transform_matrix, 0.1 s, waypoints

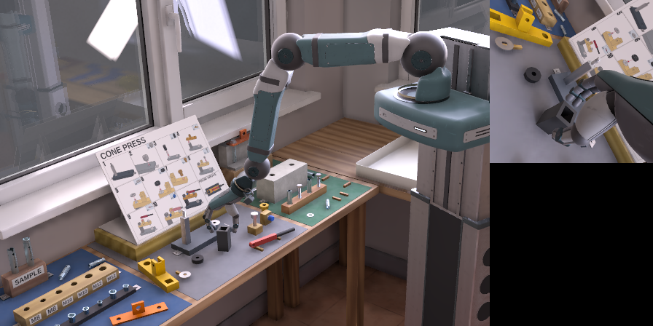R 449 -404 72, -4 -4 -100, 73 -68 0, 52, tips 15 13 124, 24 80 125, 6 80 125. Base. Camera 1250 1266 1070, -43 -81 -39, -87 49 -5
matrix: 0.678 0.734 -0.040 0.449 0.733 -0.679 -0.044 -0.404 -0.059 0.001 -0.998 0.072; gripper: 0.052; thumb: 0.015 0.013 0.124; index: 0.024 0.080 0.125; middle: 0.006 0.080 0.125
base: 0.000 0.000 0.000

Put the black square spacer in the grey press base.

matrix: 0.684 0.729 -0.038 0.449 0.728 -0.685 -0.042 -0.404 -0.057 0.001 -0.998 0.062; middle: 0.006 0.081 0.125
base: -0.001 0.000 0.000
